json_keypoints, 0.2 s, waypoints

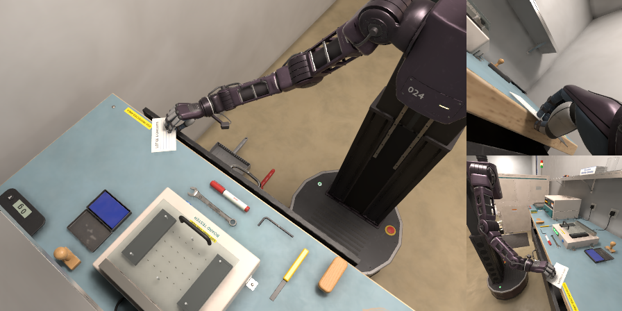R 387 -581 905, 68 -36 -64, 57 -30 77, 5, tips 13 30 104, 18 47 105, 3 48 106, -11 45 103, -23 44 92. Camera 752 -8 1867, -37 -33 -87, -63 78 -2
{"arm": {"points": [306.2, -537.4, 982.3, 380.1, -576.7, 895.4, 394.6, -584.4, 914.9], "thumb": [12.8, 29.5, 104.4], "index": [17.9, 46.9, 105.0], "middle": [3.4, 48.3, 105.6], "ring": [-10.8, 45.4, 102.8], "little": [-23.4, 44.1, 91.9]}}

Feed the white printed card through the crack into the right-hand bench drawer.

{"arm": {"points": [306.6, -537.3, 985.0, 381.9, -577.2, 899.9, 393.3, -583.3, 915.2], "thumb": [13.8, 37.5, 102.4], "index": [17.8, 45.6, 104.6], "middle": [3.5, 45.7, 104.1], "ring": [-10.8, 42.6, 101.7], "little": [-23.3, 44.7, 91.9]}}
